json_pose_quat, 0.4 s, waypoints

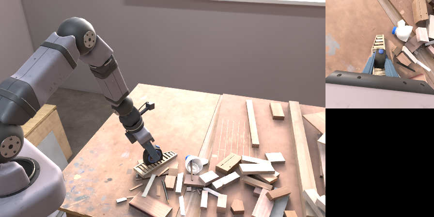R 555 48 58, 36 -11 -93, -30 -96 0, 32. Camera -73 -614 832, 61 59 -53, 68 -73 -2
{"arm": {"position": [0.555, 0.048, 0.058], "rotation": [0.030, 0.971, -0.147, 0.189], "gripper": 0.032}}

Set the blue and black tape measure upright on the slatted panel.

{"arm": {"position": [0.556, 0.048, 0.050], "rotation": [0.029, 0.971, -0.147, 0.187], "gripper": 0.022}}
